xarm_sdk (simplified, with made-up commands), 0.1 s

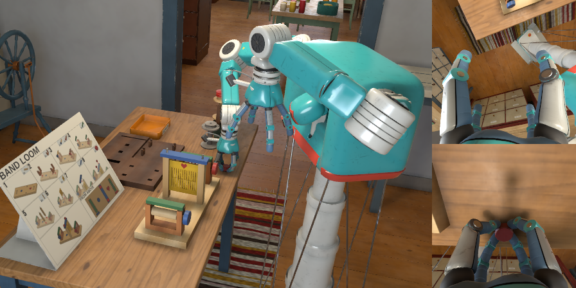R 264 -286 16, 1 -1 -100, -93 -36 -1, 21, tips 0 -17 122, 17 0 122, 0 18 122, -18 0 122. L 348 269 433, 0 0 -100, 0 -100 0, 126, tips 0 73 123, 73 0 123, 0 -73 123, -73 0 123. Base. Camera 695 1226 915, -22 -86 -46, -97 22 6
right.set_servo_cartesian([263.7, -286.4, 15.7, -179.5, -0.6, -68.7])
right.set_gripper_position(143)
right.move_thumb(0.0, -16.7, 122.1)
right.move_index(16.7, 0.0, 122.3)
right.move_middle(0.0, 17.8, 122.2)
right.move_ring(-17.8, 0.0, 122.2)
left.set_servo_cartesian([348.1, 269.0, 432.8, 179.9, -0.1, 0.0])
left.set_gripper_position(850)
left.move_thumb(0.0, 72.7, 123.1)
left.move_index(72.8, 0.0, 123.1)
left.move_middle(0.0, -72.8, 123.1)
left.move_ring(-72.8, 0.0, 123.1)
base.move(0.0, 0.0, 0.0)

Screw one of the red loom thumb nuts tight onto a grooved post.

right.set_servo_cartesian([263.6, -285.9, 20.3, -179.5, -0.6, -68.7])
right.set_gripper_position(41)
right.move_thumb(0.0, 0.0, 112.4)
right.move_index(-9.0, 0.0, 105.6)
right.move_middle(0.0, -6.9, 106.5)
right.move_ring(8.2, 0.0, 106.3)
left.set_servo_cartesian([348.2, 269.3, 432.7, 179.9, -0.1, 0.0])
